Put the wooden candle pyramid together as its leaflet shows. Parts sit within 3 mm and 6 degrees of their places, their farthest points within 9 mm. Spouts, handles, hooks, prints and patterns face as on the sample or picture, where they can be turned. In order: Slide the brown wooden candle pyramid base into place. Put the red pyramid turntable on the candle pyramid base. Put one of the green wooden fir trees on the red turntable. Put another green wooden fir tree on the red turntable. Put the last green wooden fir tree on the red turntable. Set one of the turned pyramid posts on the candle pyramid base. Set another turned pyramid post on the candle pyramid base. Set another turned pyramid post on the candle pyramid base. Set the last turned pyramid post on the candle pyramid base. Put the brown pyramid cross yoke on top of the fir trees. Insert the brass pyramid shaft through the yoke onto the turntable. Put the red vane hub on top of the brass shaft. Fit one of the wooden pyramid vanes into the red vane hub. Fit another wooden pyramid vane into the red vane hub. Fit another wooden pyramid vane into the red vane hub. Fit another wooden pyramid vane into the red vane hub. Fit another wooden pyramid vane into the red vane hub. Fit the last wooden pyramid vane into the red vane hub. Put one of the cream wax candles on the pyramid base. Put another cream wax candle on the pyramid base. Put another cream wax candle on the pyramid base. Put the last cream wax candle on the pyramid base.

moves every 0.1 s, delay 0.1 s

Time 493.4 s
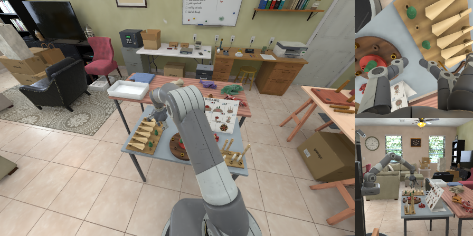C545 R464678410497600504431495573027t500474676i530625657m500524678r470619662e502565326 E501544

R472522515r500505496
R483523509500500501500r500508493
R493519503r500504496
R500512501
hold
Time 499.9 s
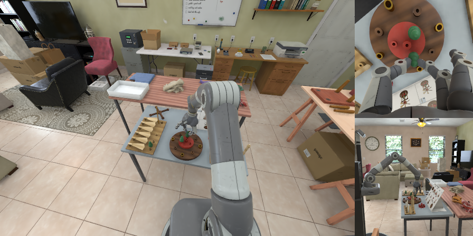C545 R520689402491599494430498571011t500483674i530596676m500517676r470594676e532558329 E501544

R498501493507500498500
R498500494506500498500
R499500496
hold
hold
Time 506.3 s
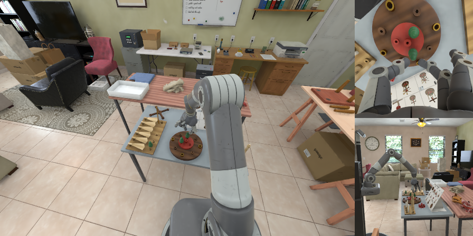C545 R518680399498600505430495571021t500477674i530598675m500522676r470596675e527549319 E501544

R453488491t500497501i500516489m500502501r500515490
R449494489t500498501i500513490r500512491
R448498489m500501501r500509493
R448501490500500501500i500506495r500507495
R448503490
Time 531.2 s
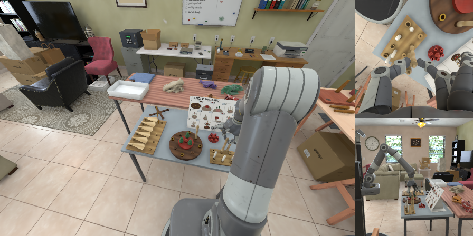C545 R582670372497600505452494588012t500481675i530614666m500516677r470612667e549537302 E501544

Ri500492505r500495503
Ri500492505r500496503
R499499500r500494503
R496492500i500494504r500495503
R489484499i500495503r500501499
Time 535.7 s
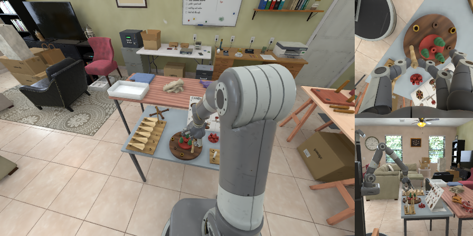C545 R527672370497600508455492589012t500482674i530595676m500517677r470604673e531534296 E501544

R501504499t500499500m500499500r500499500
R501502499m500499500r500499501
R500501500t500499500m500500499r500496502
R500500500m500499500r500497502
R500494500i500504498m500500499r500501500
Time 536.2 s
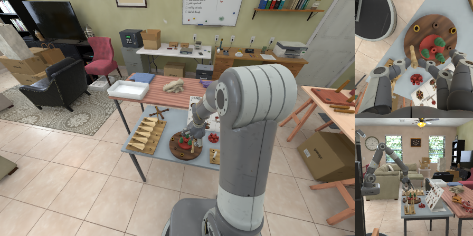C545 R527672370497600507455493589017t500480674i530595676m500520677r470601674e531533295 E501544

R501486500r500502499
R501481500r500504498
R501479500t500497500m500502500r500503498
R506477501t500496501i500510495m500504501r500509494
R515476501t500495501i500518490r500514490
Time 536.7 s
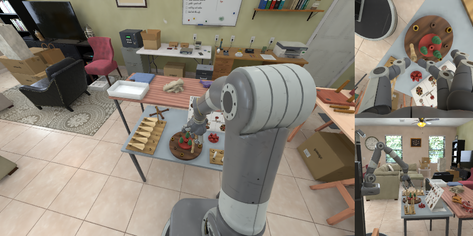C545 R528662370498600507455493589020t500478674i530600673m500521677r470606672e533531288 E501544

R530479502t500496501i500519488m500503501r500514489
R543484503499499500500t500497501i500515489r500513490
R550490504i500510492r500509493
R552495505r500506495
R551498504t500499500i500504497
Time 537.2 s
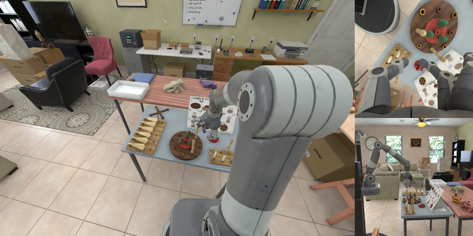C545 R548654371497600506454493588026t500474676i530622659m500524678r470623659e537530285 E501544

R552499504499499499500
R552501504t500499500
R551504504
R550508504500500500500
R548512503
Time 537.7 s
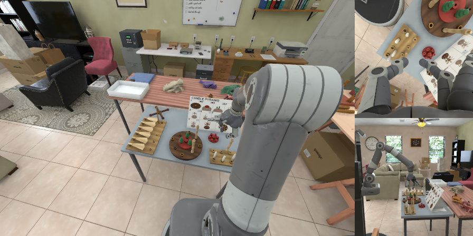C545 R577655373497600505453494588027t500474676i530625657m500524678r470624657e544532292 E501544

R538517503500499499500
R526522502
R513521501500500499500
R503516500
R499508500
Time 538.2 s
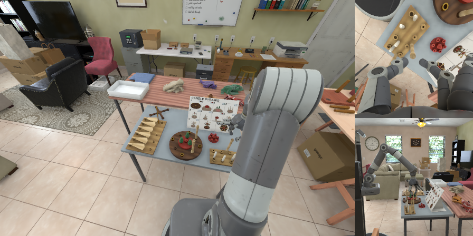C545 R592666374497600504452495588027t500474676i530625657m500524678r470624657e551538303 E501544

hold
hold
R500500500
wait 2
R500505500e498502505
R500511500e499504508
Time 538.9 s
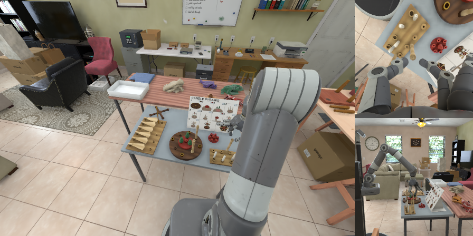C545 R592667374498600505452495588027t500474676i530625657m500524678r470624657e551539304 E501544

R500515500
R500514500t500504500m500496500
R500513500m500495500
R500510500t500504500m500495500
R500505500t500504500m500495500
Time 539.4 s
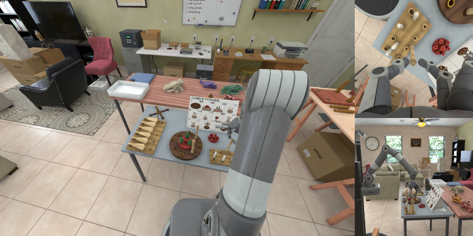C545 R592674374498600504452495588020t500477676i530625657m500520678r470624657e552541308 E501544

Rt500504500m500495500
R500500499t500504500m500495500
Rt500504499m500492497
R500496500t500513495i500496503m500478490r500497503
R500492500t500522490i500492506m500466482r500493506
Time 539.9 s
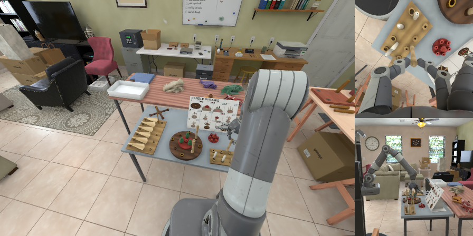C545 R592674374498600505452495588014t500479676i530624658m500516678r470624658e552541308 E501544

R500491500t500524488i500492506m500465480r500491507
R500492500t500525488i500492506m500464480r500492506
R500495500i500492506r500492506
Rt500524489i500492505r500492505
Ri500492505r500492505
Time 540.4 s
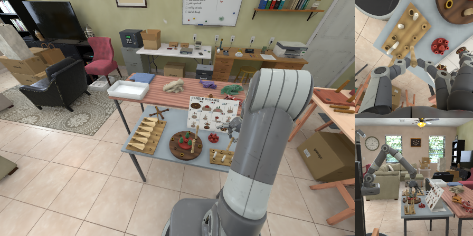C545 R592671374498600505452495588012t500480675i530612667m500516677r470613666e552540306 E501544

Ri500492505r500492505
R500498501i500492505r500492505
R499491502i500492505r500492505
R496483505i500492504r500494503
R489477515
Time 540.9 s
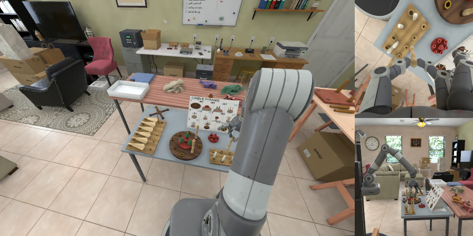C545 R591667375498600505452495588012t500480675i530599674m500516677r470600675e551539305 E501544

R481476526
R474482535i500497501r500498501
R471488539500501501500
R469493540
R467496539
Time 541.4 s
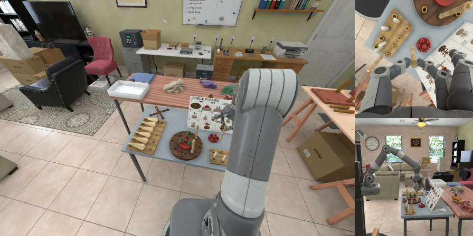C545 R577658394497600505453495588012t500480675i530594676m500516677r470597676e546542311 E501544

R464497536
R462497532
R459497527
R456497523
R453497517
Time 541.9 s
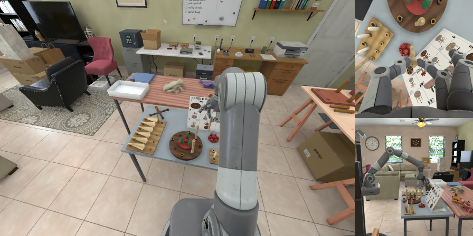C545 R555656411497600504453495588012t500480675i530594676m500516677r470596676e538548319 E501544

R451496512500501501500e478504503
R450496506
R449497502
R450498497501500500500
R451499494
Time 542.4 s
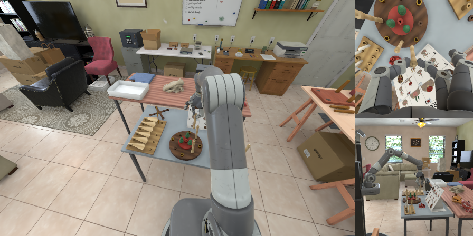C545 R527655414497600505454494589012t500480675i530594676m500516677r470596676e526549319 E501544

R452505493
R455512494
R466520496500500501500
R479524497
R491521499
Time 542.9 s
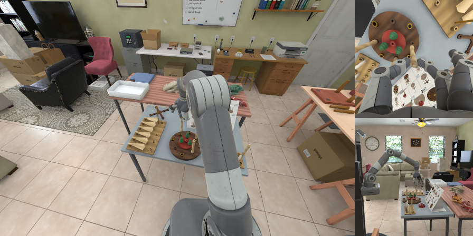C545 R507663411496600505454494589012t500480675i530594676m500516677r470596676e518551319 E501544

R498516499
R500508500
hold
hold
R500500499
hold
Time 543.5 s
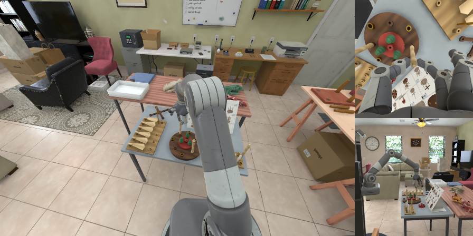C545 R506667411496600505454494589012t500480675i530594676m500516677r470596676e518552321 E501544

hold
hold
R500502500500501499500
R500504500
R499506500
R500508500501500499500
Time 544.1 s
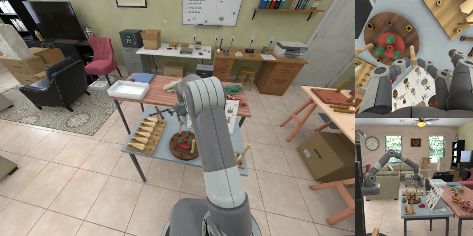C545 R506668411497600505455494589012t500480675i530594676m500516677r470596676e517553321 E501544

R500509500
R500510499500500500500
R501513499
R501515500
R500516500
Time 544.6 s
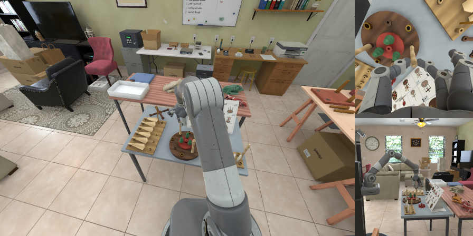C545 R505672412497600506455493589012t500481675i530594676m500516677r470596676e516554322 E501544

R500517499
hold
hold
R500514499t500517493m500471487r500499500
R500511499t500506498m500489497
R500509499t500499500m500499500r500501500
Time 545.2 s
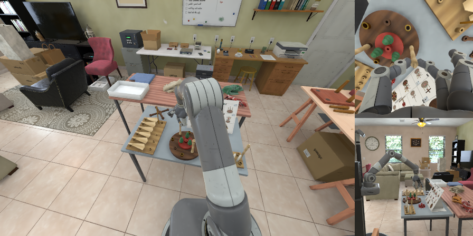C545 R505672412497600507455492589012t500482674i530594676m500517677r470596676e516554323 E501544

R500506499t500501500r500501500
R501498500t500501500
R501493500t500500499m500499500
R500494500t500500499m500499499
R500497500
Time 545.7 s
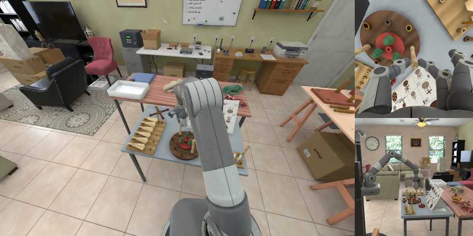C545 R506673411497600506455494589017t500480674i530594676m500519678r470597676e517554322 E501544

R500492500m500498499
R500484500m500498499
R500479500t500502500m500497499
R501478499t500498500m500501499
R509475496t500496501i500514493m500505500r500512493
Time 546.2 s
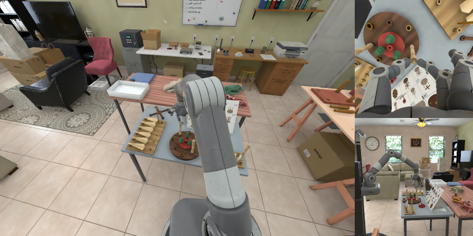C545 R505667411497600506455493589015t500480674i530594676m500518677r470597676e517552320 E501544

R519473492t500495501i500520489m500506501r500516490
R533476486t500495501i500520488r500516490
R544483481t500496501i500516489m500503501r500516489e516483481
R549490479499500500500i500512491r500513491
R549494478499499500500i500508493r500510492
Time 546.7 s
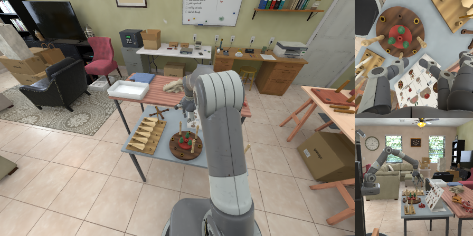C545 R522653404497600506455493589026t500474675i530618663m500524678r470617663e526542309 E501544

R550497478t500499501i500504496
R550498478i500502498r500503497
R550499478
R550500478i500501499
R550500478499500499500r500504497
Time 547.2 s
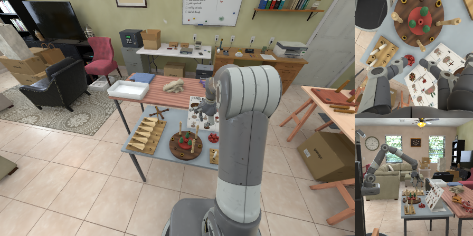C545 R550652392497600506454493589028t500473676i530624657m500524678r470622659e536536301 E501544

R550500478
R550500479r500502498
R550500479499499500500
R550500478
R550501478
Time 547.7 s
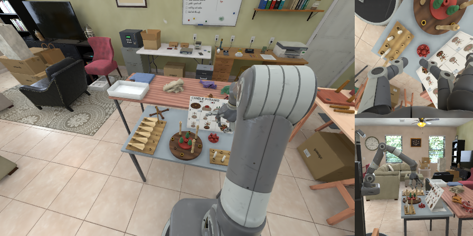C545 R575652381497600505453494588028t500473676i530624657m500524678r470625657e543534298 E501544

R549502478
R549504479
R549508479
R548513479e515506508
R539520483500499499500
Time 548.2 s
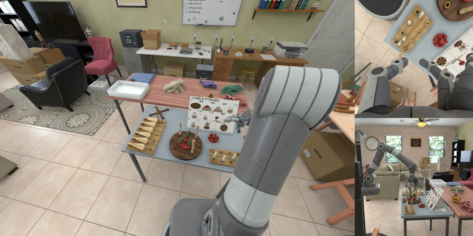C545 R605655367497600505453494588028t500473676i530624657m500524678r470625657e554536299 E501544

R527525488
R513524494
R504518498
R500509500
hold
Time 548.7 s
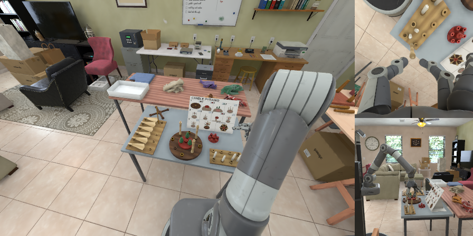C545 R615665362497600505452495588028t500473676i530624657m500524678r470625657e559540303 E501544

hold
hold
R500500500
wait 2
R500505500
R499511500
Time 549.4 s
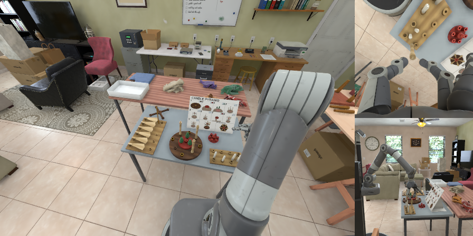C545 R615666363498600505452495588028t500473676i530624657m500524678r470625657e559540303 E501544

R499515500
R500515500t500504500m500496500
R500513499t500505500
R500510499t500505500m500496500
R500505500t500505500m500496500
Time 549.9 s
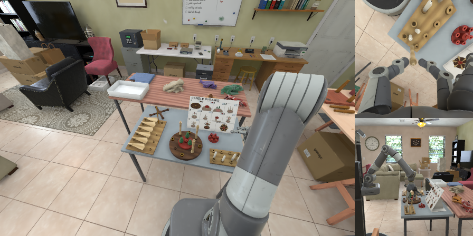C545 R615674362498600505452495588021t500477676i530624657m500521678r470625657e561542307 E501544

Rt500505500m500496500
Rt500505500m500496500
R500499499t500504499i500500501m500494498r500499501
R500496499t500513494i500497503m500479491r500494505
R500492500t500521489i500493506m500466482r500493506
R500490501t500524488i500493506m500464480r500493506
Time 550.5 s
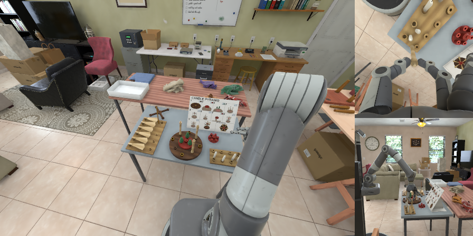C545 R615674362498600505452495588014t500481676i530623658m500518678r470622660e560542306 E501544

R500492500i500492506m500463481r500492506
R500496500i500492506m500463481r500492506
Ri500492506r500492506
Ri500492505r500492505
Ri500492505r500492505
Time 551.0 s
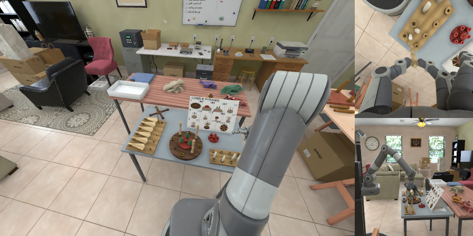C545 R615671362498600505452495588012t500482675i530611667m500518677r470611668e560541305 E501544

R499498500i500492505
R497490501i500492505r500494503
R493482504500501500500i500492504r500495503
R481476512500502500500
R469474520500502501500r500496502
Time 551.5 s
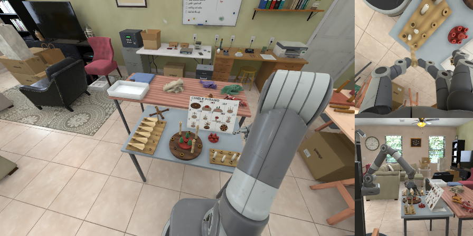C545 R612665364498600505453495588012t500482675i530599675m500518677r470601674e556539302 E501544

R461478525500503500500i500496501r500498501
R458485527500503500500
R456490528500503501500i500498501r500499500
R455492527500503501500
R453493525500503500500
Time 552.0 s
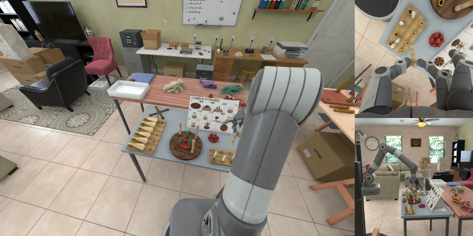C545 R590656378497600505458494591012t500482675i530595676m500518677r470598675e547537302 E501544

R452493523500503500500r500497501e480501503
R451493520501503501500e480500502
R450493516501503501500
R449492511501503500500
R448493507500503500500
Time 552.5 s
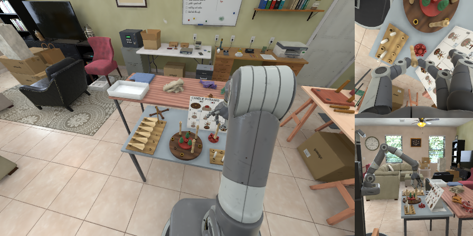C545 R566652389498600506463494593012t500482675i530595676m500518677r470595676e538537302 E501544

R448493503500503501500
R447493500501504501500
R448492496501504500500
R448493492500503500500
R448494489500503501500
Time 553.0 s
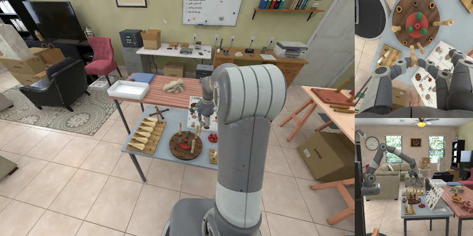C545 R533648390498600507471493595012t500482675i530595676m500518677r470595676e528534296 E501544

R449495487500503501500
R450499485500503501500
R451505485500503500500
R455518486500503500500
R462529489500503501500
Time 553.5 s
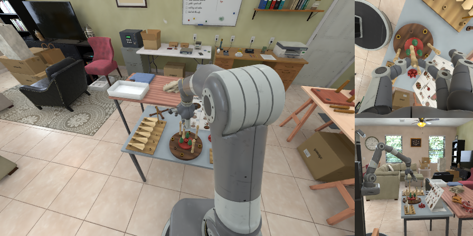C545 R505648382498600508476492597012t500482675i530595676m500518677r470595676e522533292 E501544

R475535493
R487536496500501500500
R496528498
R499518500501500501500
R501509500
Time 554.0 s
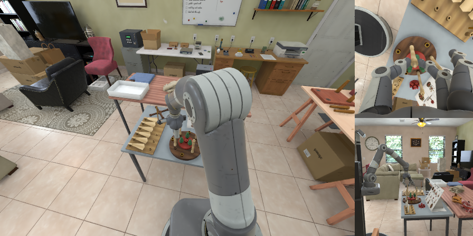C545 R495665379499600507479492598012t500482675i530595676m500518677r470595676e516537298 E501544

hold
hold
hold
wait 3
R501503500
R501507501500500499500
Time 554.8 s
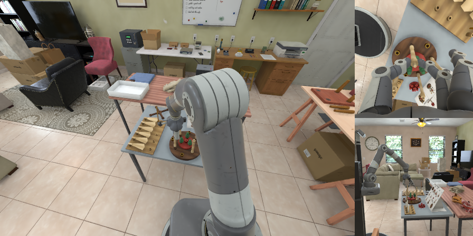C545 R496667380498600508479492597012t500482675i530595676m500518677r470595676e516538298 E501544

R500509501
R500509500
R501510499
R501513499
R500515500e493506506
